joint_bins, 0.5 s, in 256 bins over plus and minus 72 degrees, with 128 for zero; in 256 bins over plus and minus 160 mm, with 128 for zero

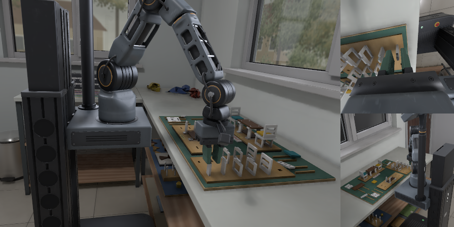R joints 50 30 115 0 35 40, 322 -317 80, 0 0 -100, -100 0 0, 19. Torso joints 465. Base. Camera 49 -905 372, 23 94 -26, 97 -22 6

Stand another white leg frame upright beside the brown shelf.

128 134 128 128 122 128 0 128 128 128 128
